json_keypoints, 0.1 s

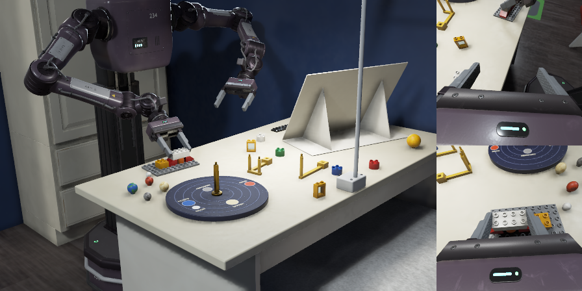R 522 -178 48, 82 -8 -57, -10 -99 -1, 62. L 407 167 112, 21 -79 -57, -97 -26 0, 110. Base. Camera 1841 -1196 604, -71 64 -31, 68 74 -3
{"right": {"points": [424.2, -168.4, 116.4, 526.4, -137.1, 48.0, 517.8, -219.0, 47.3]}, "left": {"points": [381.7, 261.6, 180.6, 344.4, 149.9, 111.6, 470.0, 183.4, 112.0]}, "base": [0.0, 0.0, 0.000]}

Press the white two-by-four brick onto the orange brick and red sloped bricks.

{"right": {"points": [424.2, -167.9, 115.9, 526.3, -130.1, 46.0, 516.3, -226.0, 46.1]}, "left": {"points": [382.1, 261.5, 180.4, 344.7, 149.9, 111.3, 470.3, 183.4, 111.6]}}
